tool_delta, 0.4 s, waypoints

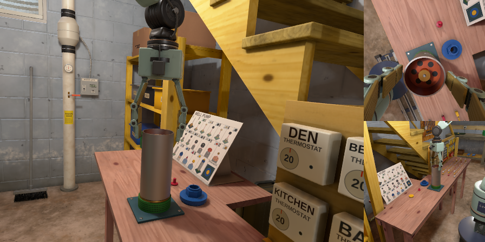R -61 145 681, 0 100 0, 100 0 -7, 108. Camera 386, 1 15 99, 100 -7 0

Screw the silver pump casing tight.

R500500500500500423500
